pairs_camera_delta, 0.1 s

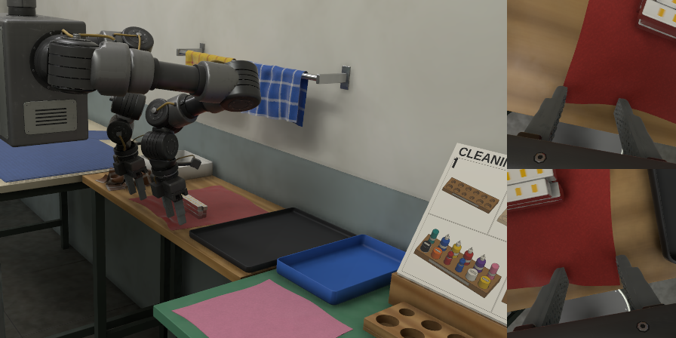R -210 127 1596, 14 90 41, 60 25 -76, 53. L -348 71 1769, 15 90 42, 64 24 -73, 53. Base. Camera 598, 5 -96 -27

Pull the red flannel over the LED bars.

R: position x=+0 y=+2 z=+0 rotation rx=-0.1 ry=-1.4 rz=-0.8 | L: position x=+0 y=+1 z=+0 rotation rx=+0.4 ry=+1.5 rz=+0.2 | base forward=+0 left=+0 turn_left=+0.0
